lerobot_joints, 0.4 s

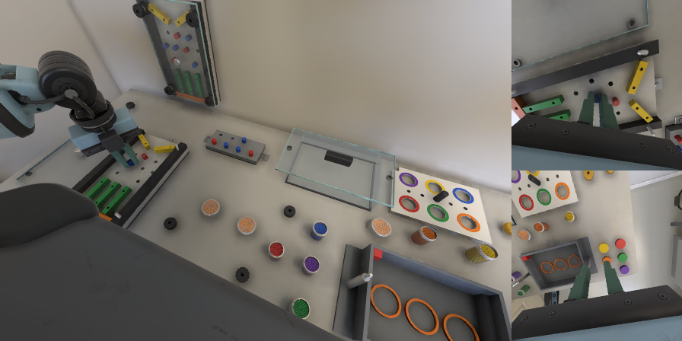R joints 131 79 -75 128 106 -107 51, 373 -366 182, 0 0 -100, 0 -100 0, 26. L joints 113 90 -85 123 -93 86 95, 382 443 34, 0 1 -100, 88 -48 0, 11. Torso joints 318. Base. Camera 209 30 429, 55 24 -80, 40 -91 0
{"right_j1.pos": 130.9, "right_j2.pos": 79.5, "right_j3.pos": -74.5, "right_j4.pos": 127.8, "right_j5.pos": 105.7, "right_j6.pos": -107.2, "right_j7.pos": 50.8, "right_grip.pos": 24, "left_j1.pos": 112.7, "left_j2.pos": 89.9, "left_j3.pos": -85.2, "left_j4.pos": 123.2, "left_j5.pos": -93.4, "left_j6.pos": 85.7, "left_j7.pos": 94.7, "left_grip.pos": 10, "t1.pos": 317.8, "forward.pos": 0.0, "left.pos": 0.0, "turn_left.pos": 0.0}

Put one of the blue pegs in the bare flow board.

{"right_j1.pos": 130.9, "right_j2.pos": 79.5, "right_j3.pos": -74.5, "right_j4.pos": 127.8, "right_j5.pos": 105.7, "right_j6.pos": -107.2, "right_j7.pos": 50.9, "right_grip.pos": 24, "left_j1.pos": 112.4, "left_j2.pos": 90.1, "left_j3.pos": -85.4, "left_j4.pos": 123.1, "left_j5.pos": -93.4, "left_j6.pos": 84.7, "left_j7.pos": 94.3, "left_grip.pos": 19, "t1.pos": 317.8, "forward.pos": -0.1, "left.pos": -0.2, "turn_left.pos": 0.0}
